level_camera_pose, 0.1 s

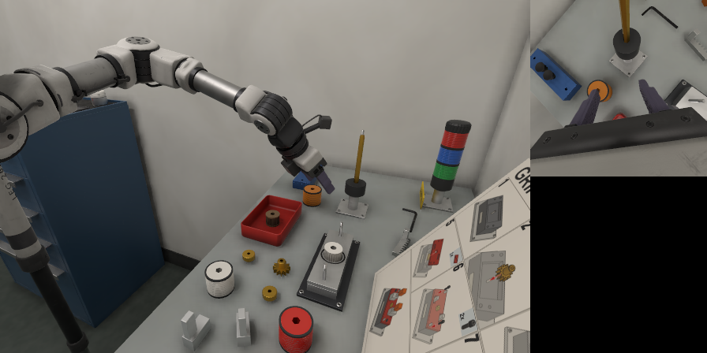R 127 318 618, 52 81 25, 44 0 -90, 68. Base. Camera 409, -1 44 90, 100 2 0
R532580405552581525544500410068 B500500500

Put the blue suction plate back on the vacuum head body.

R532580419546581537561501421068
